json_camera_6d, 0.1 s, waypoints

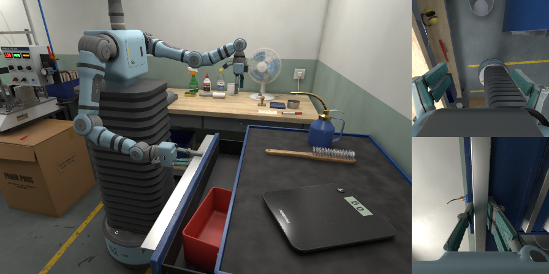R -29 76 840, 97 9 -24, 2 91 42, 23. L 172 -250 1261, 0 91 42, -24 41 -88, 120. Camera 1339, -1 -91 -42
{"right": {"position": [-0.029, 0.076, 0.840], "rotation": [-0.254, 0.410, -0.876, 0.017, 0.907, 0.420], "gripper": 0.023}, "left": {"position": [0.172, -0.250, 1.261], "rotation": [0.970, 0.099, -0.221, -0.242, 0.409, -0.880], "gripper": 0.120}}

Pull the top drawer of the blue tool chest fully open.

{"right": {"position": [-0.103, 0.069, 0.858], "rotation": [-0.239, 0.408, -0.881, 0.005, 0.908, 0.419], "gripper": 0.000}, "left": {"position": [0.171, -0.251, 1.260], "rotation": [0.970, 0.096, -0.222, -0.242, 0.411, -0.879], "gripper": 0.120}}
